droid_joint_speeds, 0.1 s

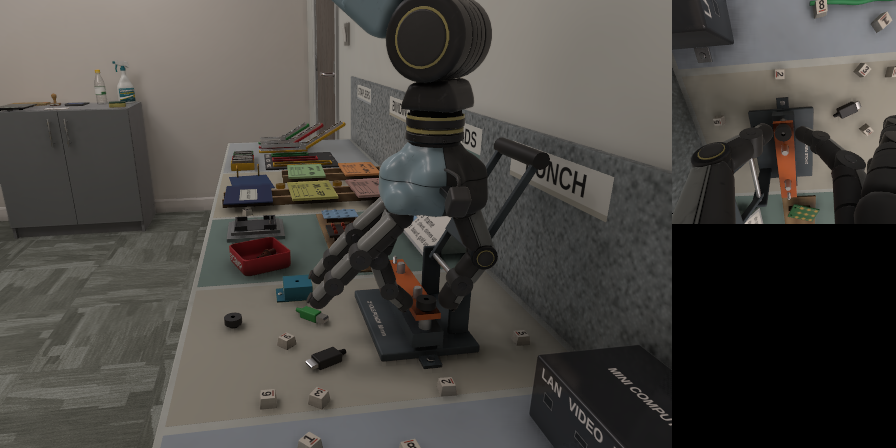R joints -15 56 -42 89 -136 -53 -36, 794 -145 80, 0 0 -100, -100 9 0, 29, tips 0 -27 176, 30 125 157, 0 25 178, -30 124 157. Torso joints 515. Camera 630 -661 351, 11 94 -33, 99 -12 -1

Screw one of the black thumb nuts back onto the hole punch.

[0.00, 0.00, 0.00, 0.00, 0.00, 0.00, 0.00, 0.81, 0.000, 0.000, 0.000, 0.000, 0.000, 0.000, 0.000, -0.011, 0.001, 0.000, 0.000, 0.000, 0.000]
